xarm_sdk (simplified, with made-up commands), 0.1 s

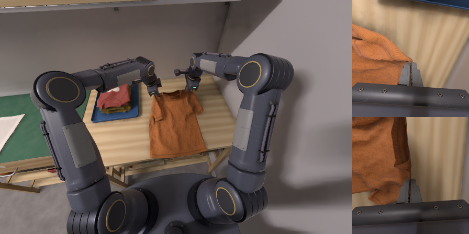R 620 -142 909, 24 15 -96, 97 5 25, 3. L 610 36 909, 26 -13 -96, 96 6 26, 2. Base. Head -7 54. Camera 49 -8 1451, 57 -7 -82, -12 -99 0
right.set_servo_cartesian([620.0, -142.1, 908.7, 165.3, -7.8, 95.2])
right.set_gripper_position(19)
left.set_servo_cartesian([609.6, 36.4, 909.2, 165.0, 8.0, 91.5])
left.set_gripper_position(19)
base.move(0.0, 0.0, 0.0)
head.move(-6.8, 54.3)

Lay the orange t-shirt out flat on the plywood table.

right.set_servo_cartesian([618.7, -142.5, 910.2, 165.1, -7.8, 95.2])
right.set_gripper_position(0)
left.set_servo_cartesian([608.3, 36.3, 910.9, 164.7, 8.0, 91.5])
left.set_gripper_position(0)
base.move(37.1, 2.1, 0.4)
